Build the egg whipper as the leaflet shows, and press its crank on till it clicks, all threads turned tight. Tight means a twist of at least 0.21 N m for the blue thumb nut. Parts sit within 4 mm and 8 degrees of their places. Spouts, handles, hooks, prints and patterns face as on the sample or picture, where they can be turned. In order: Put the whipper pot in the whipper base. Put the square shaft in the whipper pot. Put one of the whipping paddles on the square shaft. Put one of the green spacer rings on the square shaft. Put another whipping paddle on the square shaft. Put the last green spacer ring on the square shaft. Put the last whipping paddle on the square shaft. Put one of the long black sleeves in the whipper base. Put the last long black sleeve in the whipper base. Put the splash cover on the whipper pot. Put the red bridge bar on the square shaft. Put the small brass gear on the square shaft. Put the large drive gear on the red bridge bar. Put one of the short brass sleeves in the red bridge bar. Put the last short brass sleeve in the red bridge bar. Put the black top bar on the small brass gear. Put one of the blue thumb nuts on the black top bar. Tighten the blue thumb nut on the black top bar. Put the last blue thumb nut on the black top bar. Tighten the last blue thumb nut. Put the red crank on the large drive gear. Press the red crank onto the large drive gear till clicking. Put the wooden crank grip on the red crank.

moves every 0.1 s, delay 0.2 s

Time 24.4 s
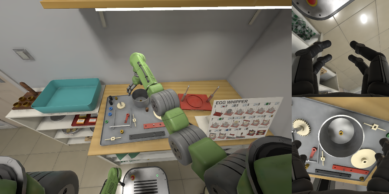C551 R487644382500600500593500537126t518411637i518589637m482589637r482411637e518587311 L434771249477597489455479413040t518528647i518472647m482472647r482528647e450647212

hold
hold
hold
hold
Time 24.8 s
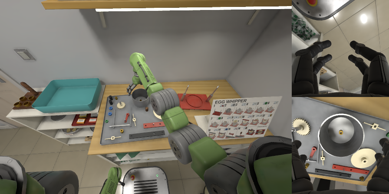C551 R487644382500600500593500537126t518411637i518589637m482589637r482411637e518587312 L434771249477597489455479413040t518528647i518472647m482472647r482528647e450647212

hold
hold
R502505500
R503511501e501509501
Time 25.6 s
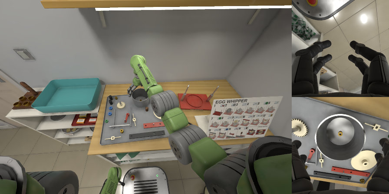C551 R488650383500600500593500537126t518411637i518589637m482589637r482411637e518592312 L434771249477597489455479413040t518528647i518472647m482472647r482528647e450647211

R501522499
R501514499
R500506499
hold
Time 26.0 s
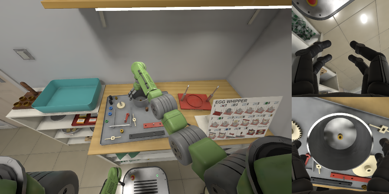C551 R488659383500600500593500537126t518411637i518589637m482589637r482411637e518596312 L434771249477597489455479413040t518528647i518472647m482472647r482528647e450647212

hold
Rt500504503i500498502m500498502r500502502
Rt500510506i500493505m500493505r500507505
Rt500513509i500488508m500488508r500512508
Rt500512507i500488508m500488508r500512508
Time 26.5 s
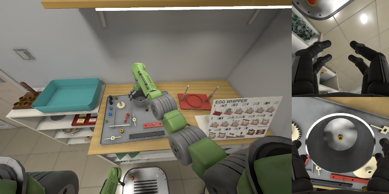C551 R487660383500600500593500537126t518413639i518588638m482588638r482412638e518597312 L434771249477597489455479413040t518528647i518472647m482472647r482528647e450647212

R501499499t500509504i500488506m500488506r500512506
Rt500505500i500492502m500492502r500508502
Rt500502500i500490503m500491503r500509503
R501499499t500510503i500481506m500482505r500518505
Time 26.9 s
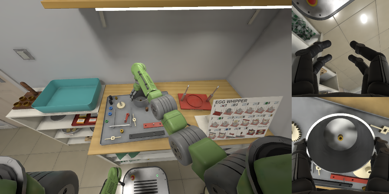C551 R487660383500600500593500537126t518425646i518577645m482576645r482424645e518597312 L434771249477597489455479413040t518528647i518472647m482472647r482528647e450647212

Rt500516505i500473507m500475507r500527507
Ri500475507
R501498499
R501492499t499516504i500475506r500525506
R501483499
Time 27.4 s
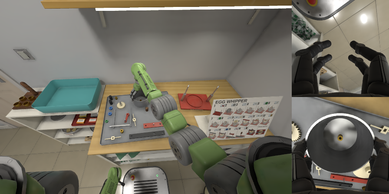C551 R487660383500600500593500537126t519426646i518574646m482573646r482427646e518597312 L434771249477597489455479413040t518528647i518472647m482472647r482528647e450647212

R501468499
R501457498
R501462499
R500480499
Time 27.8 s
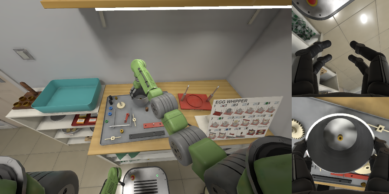C551 R488649382500600500593500537126t519426645i518574646m482573646r482427646e518592311 L434771249477597489455479413040t518528647i518472647m482472647r482528647e450647211

R501513499
R501535499
R501525498i500476506m500478505
R500495499
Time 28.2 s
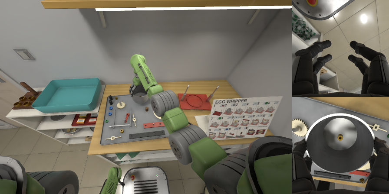C551 R488652383500600500593500537126t519426645i518574646m482573646r482427646e518592312 L434771249477597489455479413040t518528647i518472647m482472647r482528647e450647212

R500469499e500488501
R501460497e499483502
R501464498
R501475499
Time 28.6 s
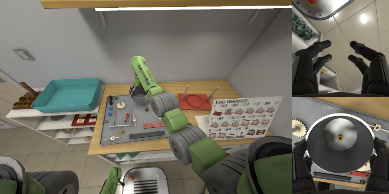C551 R487645382500600500593500537126t519426645i518574646m482573646r482427646e518590311 L434771249477597489455479413040t518528647i518472647m482472647r482528647e450647211

R501488499
hold
Rt499517505
hold
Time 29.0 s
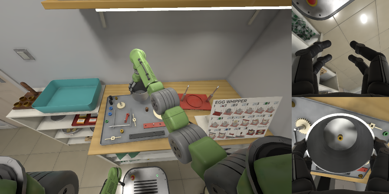C551 R488639383500600500593500537126t519426645i518574646m482573646r482427646e518586312 L434771249477597489455479413040t518528647i518472647m482472647r482528647e450647212

R502498499
R510498502502501501500
R521498507505502502500
R535498512509503503500
R545498516512504504500
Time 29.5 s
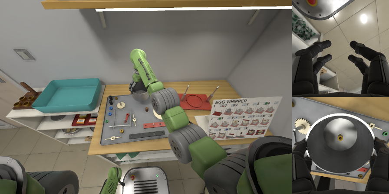C551 R490639384499600502593500536126t519426646i518574646m482573646r482427646e521588311 L434771249477597489455479413040t518528647i518472647m482472647r482528647e450647212

R551498518514506504500
R552498519514507503500e527529491 Le500501501
R550499519514508502500
R550499519513509502500
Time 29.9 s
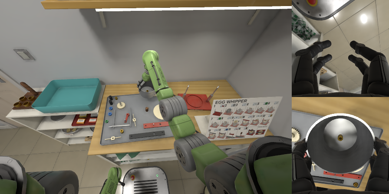C551 R508639391495598519595499530126t519426646i518574646m482573646r482427646e532599307 L434771249477597489455479413040t518528647i518472647m482472647r482528647e450647212

R549499519511511502500
R550498519509512502500
R550499519508513502500
R550498519507514502500i501477506m501479506r501524506
